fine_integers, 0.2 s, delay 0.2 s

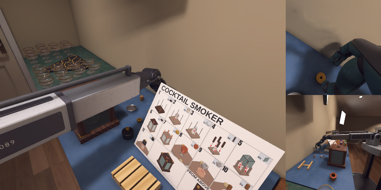R 876 -98 925, 1 0 -100, 94 -34 1, 44, tips 15 18 122, 24 77 123, 6 77 123, -9 31 78, -18 32 70. Base. Camera 251 -439 1457, 65 52 -56, 61 -79 -2
87603,-9767,92529,25712,18018,108,4430,1451,1780,12191,2387,7683,12314,618,7736,12337,-861,3125,7830,-1827,3219,7028,0,0,0

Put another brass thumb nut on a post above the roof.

87504,-9671,92177,25714,18019,108,4434,1500,1783,12188,2390,7677,12316,615,7742,12335,-861,3112,7781,-1801,3244,7089,3,-14,1
